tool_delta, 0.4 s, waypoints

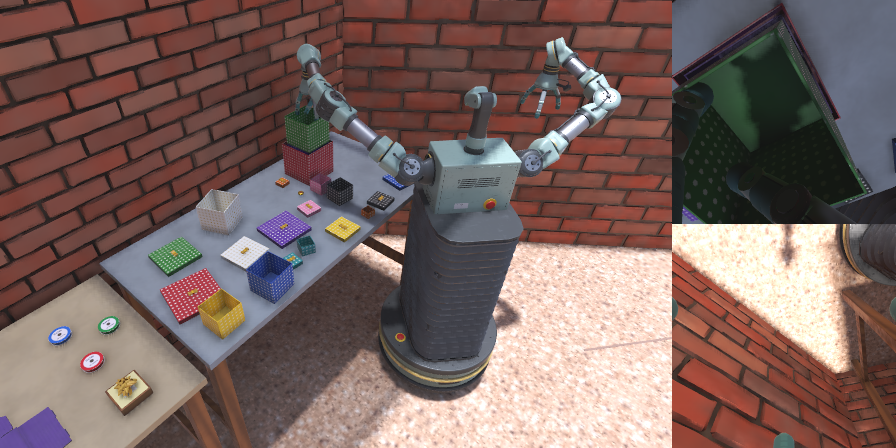R 856 810 1728, 0 100 0, -100 0 -9, 142, tips 0 -82 147, 71 41 147, -71 41 147. L -111 826 1735, 0 100 0, 65 0 76, 92, tips 0 -33 130, 53 -31 154, -59 -33 153. Base. Camera 1936, 0 64 77, 100 1 0

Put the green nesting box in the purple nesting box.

R500500500500500500500 L500499508502500500522i518498495m483497494 B500500500
